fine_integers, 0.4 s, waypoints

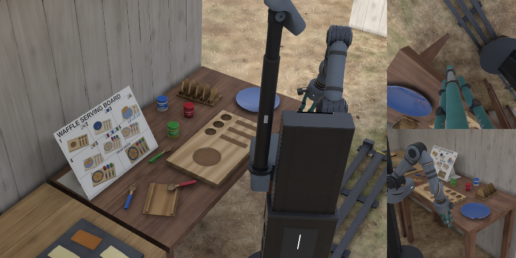R 517 -74 22, 13 23 -96, -50 -83 -26, 35. Base. Camera -1511 322 1468, 79 5 -61, 7 -100 0
51651,-7374,2162,-27757,7730,-994,3453,0,0,0

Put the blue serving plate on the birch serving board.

53453,-4765,5526,-27837,7663,-1055,3452,0,6,-7
